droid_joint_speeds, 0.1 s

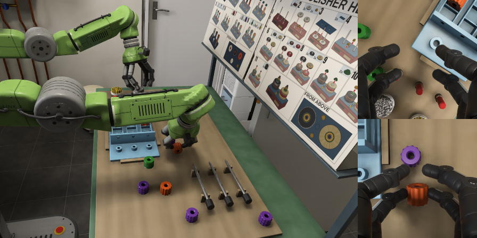R joints -1 24 48 23 67 -114 41, 631 -69 56, 1 49 -87, 100 0 0, 14, tips 18 -16 145, 18 14 144, -18 20 146, -18 -21 146. L joints 13 -16 89 38 69 -130 72, 545 210 128, 20 -33 -92, -85 -52 0, 44, tips 18 30 147, 18 -30 147, -18 -30 146, -18 30 147. Torso joints 733. Base. Camera 424 -713 582, 25 80 -54, 97 -24 9

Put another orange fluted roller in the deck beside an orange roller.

[-0.16, -0.27, 0.59, 0.16, 0.22, -0.55, 0.67, 0.90, 0.000, 0.000, 0.000, 0.000, 0.000, 0.000, 0.000, 0.000, 0.000, 0.000, 0.000, 0.000, 0.00, 0.07, -0.28, 0.32, 0.12, -0.17, 0.15, 0.65, 0.000, 0.000, 0.000, 0.000, 0.000, 0.000, 0.000, 0.000, 0.000, 0.000, 0.000, 0.000, 0.009, 0.000, 0.000, 0.00]
